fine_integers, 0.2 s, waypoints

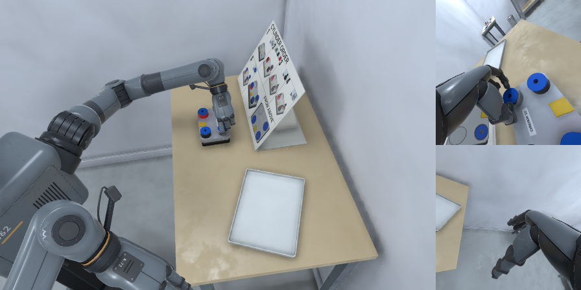R 505 -3 309, 0 0 -100, 100 0 0, 96, tips 17 -13 122, 29 106 123, 6 107 125, -18 107 121. L 334 592 55, 8 3 -100, -64 77 -3, 20, tips 17 -21 108, 26 -70 109, 6 -45 65, -13 -42 58. Base. Camera 725 -72 915, -34 53 -78, 89 45 -9
50513,-299,30890,-22218,-22197,0,9600,1685,-1271,12193,2906,10597,12349,560,10700,12461,-1797,10680,12108,33411,59173,5519,-10422,28719,-31,1964,1666,-2129,10780,2607,-7002,10926,560,-4484,6549,-1344,-4192,5809,0,0,0

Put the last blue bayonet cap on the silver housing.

50496,-303,30906,-22219,-22197,-8,9600,1682,-1267,12195,2905,10593,12350,560,10697,12462,-1797,10676,12109,33370,59232,5143,-10730,29524,-427,432,1712,-2367,10700,2608,-6516,10733,560,-4492,6548,-1342,-4194,5801,6,18,0
